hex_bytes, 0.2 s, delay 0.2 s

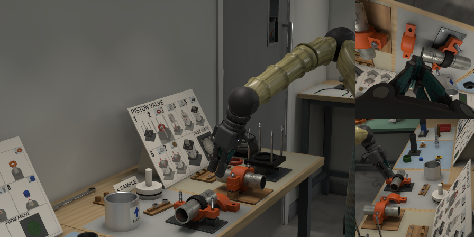R 106 546 1635, -31 93 21, -57 -1 -82, 0. Camera 683, 0 23 97, 100 2 0

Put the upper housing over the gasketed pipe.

8B473688A7E48027BC841
